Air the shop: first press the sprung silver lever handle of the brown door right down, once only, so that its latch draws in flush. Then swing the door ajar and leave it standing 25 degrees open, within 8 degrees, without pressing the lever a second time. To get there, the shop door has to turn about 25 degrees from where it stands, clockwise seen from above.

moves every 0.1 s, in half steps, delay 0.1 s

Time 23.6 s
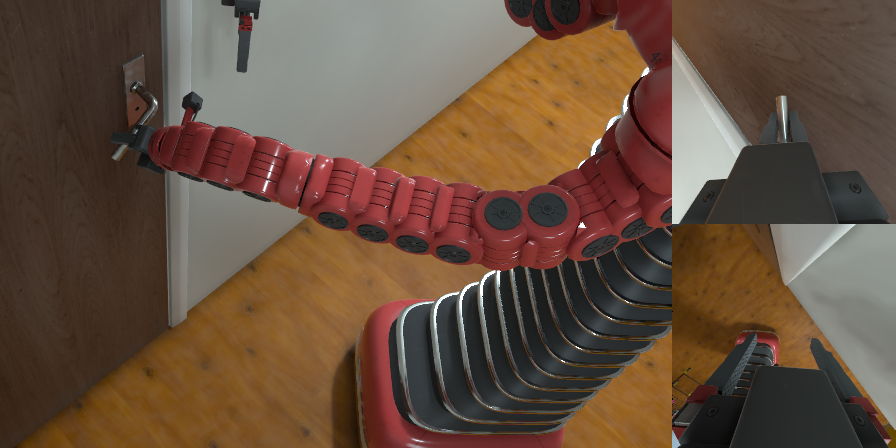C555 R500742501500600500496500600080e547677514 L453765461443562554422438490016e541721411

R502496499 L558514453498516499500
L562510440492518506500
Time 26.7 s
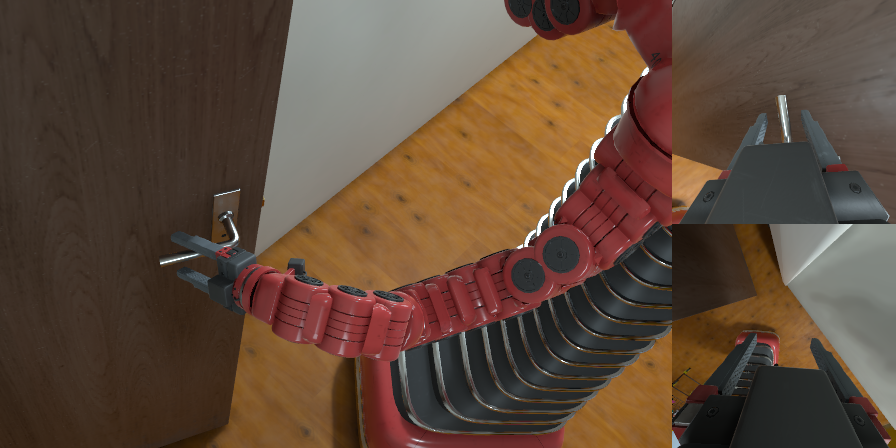C555 R500742501500600500496500600080e547677514 L485748398430545555481414547050e571744376

L552440411e523468411
L549446423e525472410
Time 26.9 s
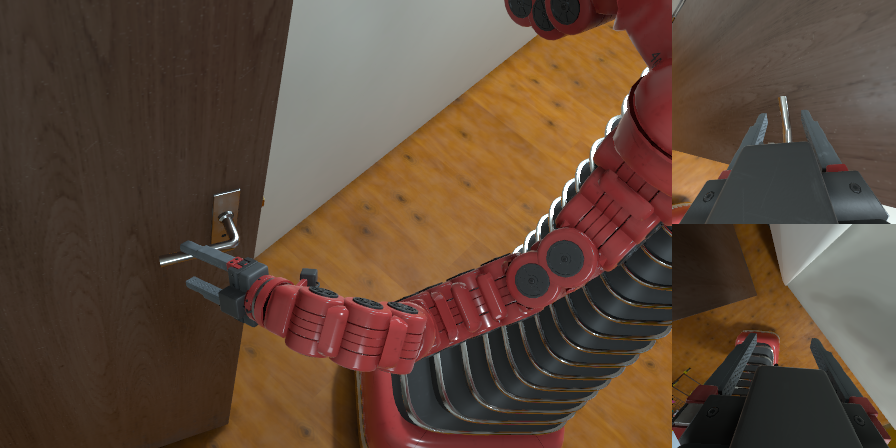C555 R500742501500600500496500600080e547677514 L489744390430545555481413546050e573742369

L532462449e519480432
hold
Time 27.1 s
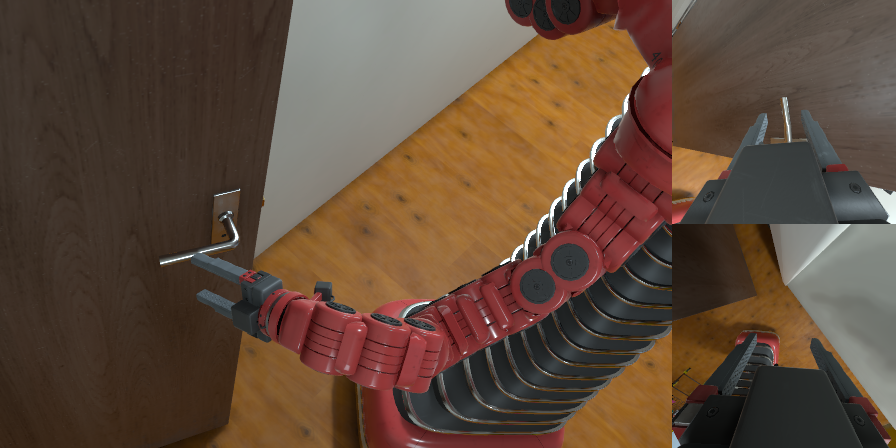C555 R500742501500600500496500600080e547677514 L493739384430545555481414547050e575740362

hold
L502498501
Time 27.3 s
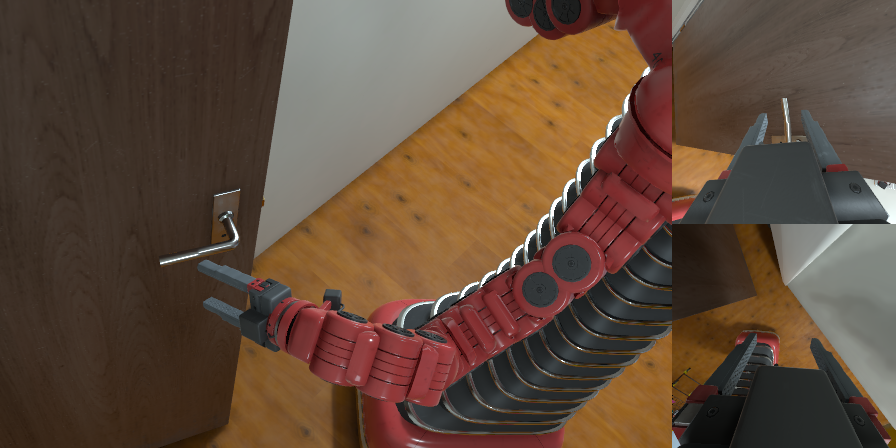C555 R500742500500600500496500600080e547677514 L494738382430545555481413546050e575739361

hold
hold
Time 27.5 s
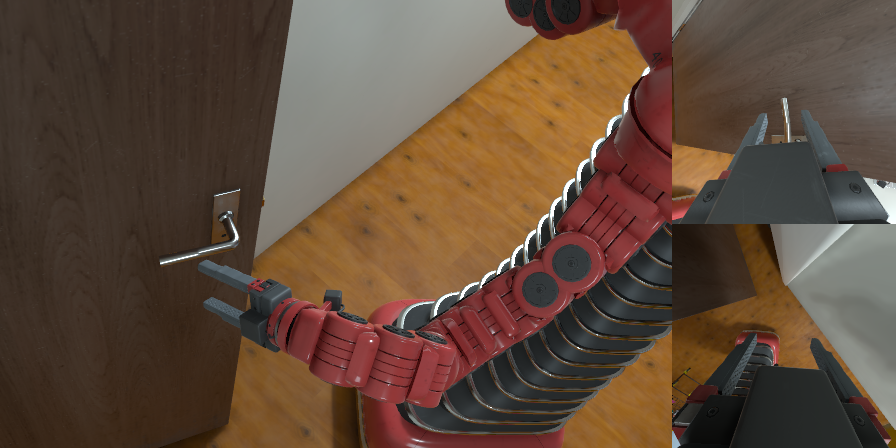C555 R500742501500600500496500600080e547677514 L494738382430545555481414546050e575739361

hold
hold
L501498502
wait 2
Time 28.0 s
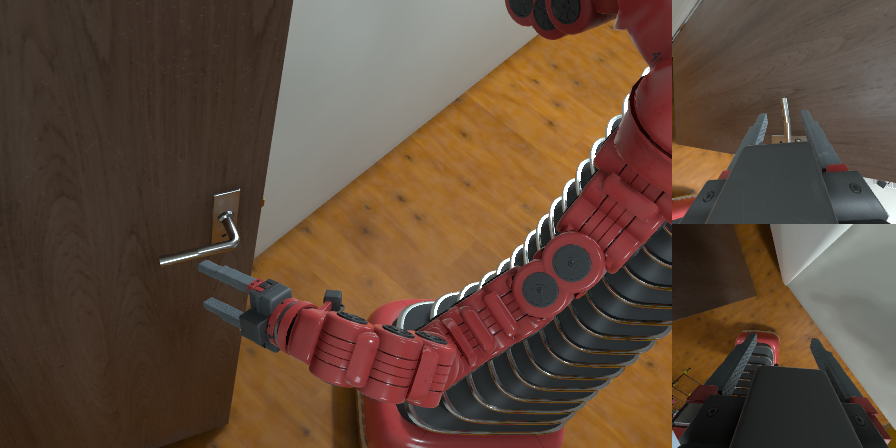C555 R500742501500600500496500600080e547677514 L494738382430545555481414546050e575739361

hold
hold
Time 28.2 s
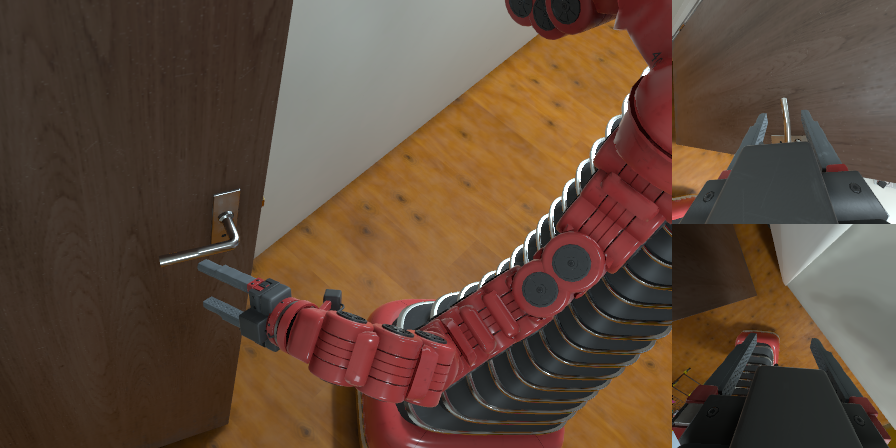C555 R500742501500600500496500600080e547677514 L494738382430545555481414546050e575739361

hold
hold
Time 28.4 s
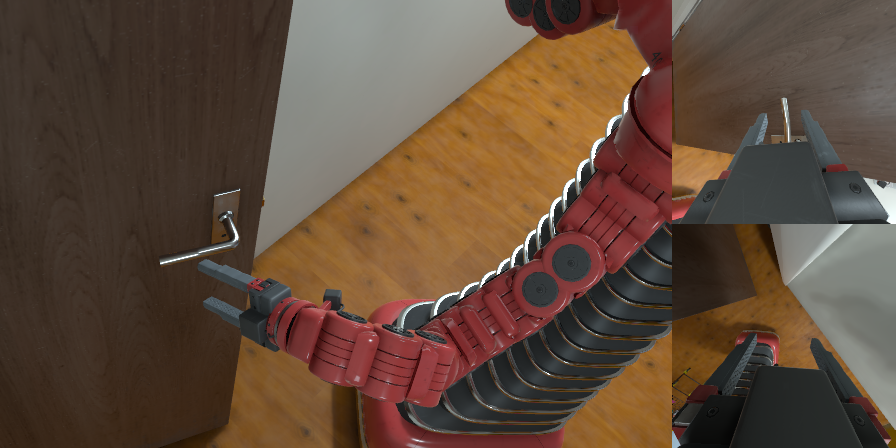C555 R500742501500600500496500600080e547677514 L494738382430545555481414546050e575739361

hold
hold
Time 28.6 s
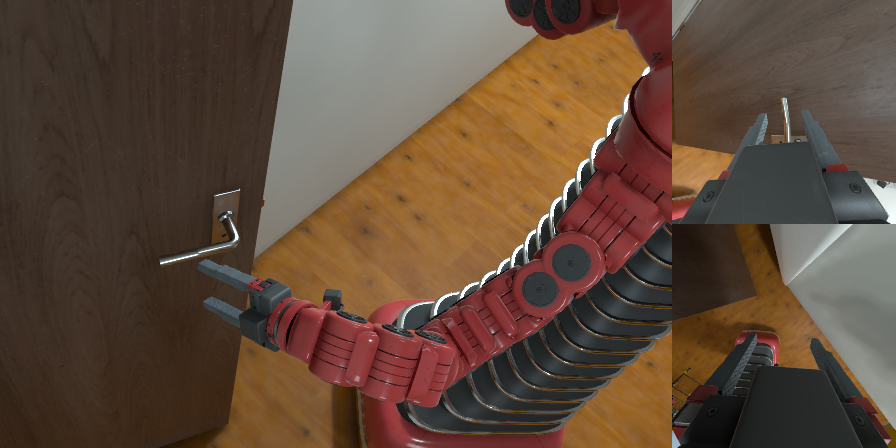C555 R500742501500600500496500600080e547677514 L494738382430545555481414546050e575739361

hold
hold
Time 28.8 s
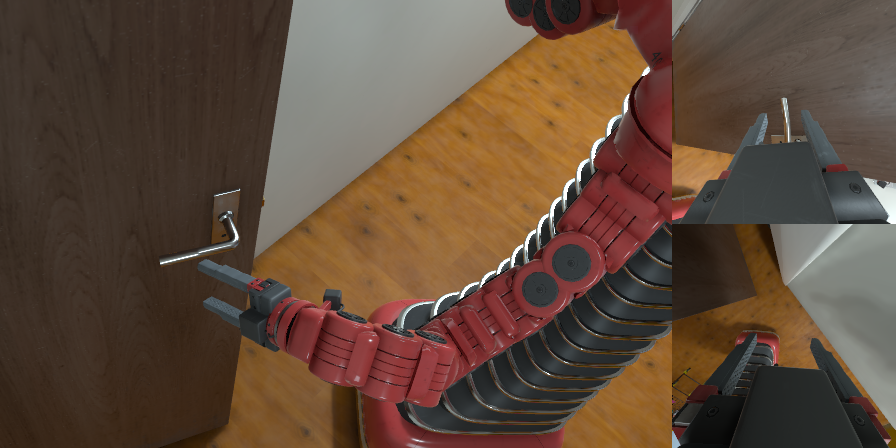C555 R500742501500600500496500600080e547677514 L494738382430545555481414546050e575739361

done
